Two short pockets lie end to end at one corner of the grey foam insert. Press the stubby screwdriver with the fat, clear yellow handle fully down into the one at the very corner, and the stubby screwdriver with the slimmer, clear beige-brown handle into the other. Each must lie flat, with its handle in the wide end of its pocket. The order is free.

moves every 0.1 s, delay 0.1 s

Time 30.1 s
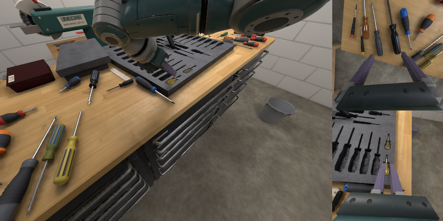C550 R509551340548571552574500432017e532499294 L399543233497600508538494592080e423486177

R508473484500500500539e512470522
R507487491e504476515
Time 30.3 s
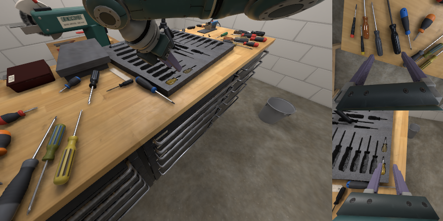C550 R511545337546571553574501433035e537497298 L399543233497600508538494592080e423486178

R505495496499501498500
R502500499499501499500
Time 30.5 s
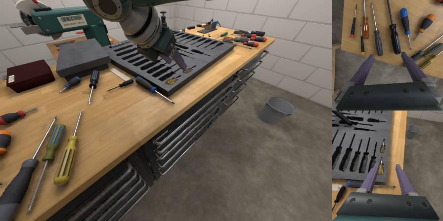C550 R512543335547571553574501433053e539491301 L399543233497600508538494592080e423486177

hold
R500500500
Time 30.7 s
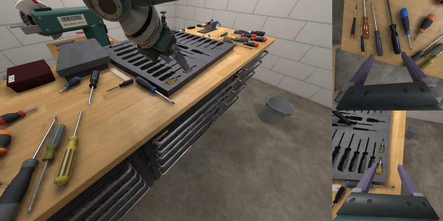C550 R512543335548571552574500433060e538491302 L399543233497600508538494592080e423486178

hold
hold
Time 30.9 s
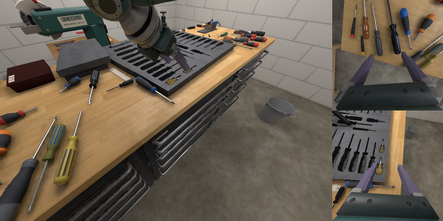C550 R512543335548571552574500432060e538491302 L399543233497600508538494592080e423486178

hold
hold
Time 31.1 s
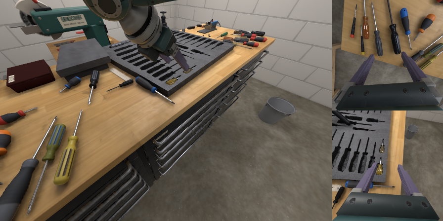C550 R512543335548571552574500432060e538491302 L399543233497600508538494592080e423486178

hold
hold
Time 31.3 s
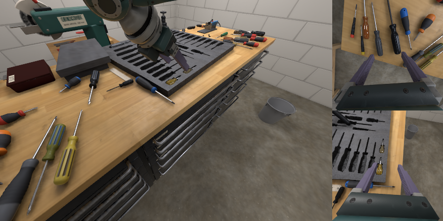C550 R512543335548571552574500432060e538491302 L399543233497600508538494592080e423486178

done
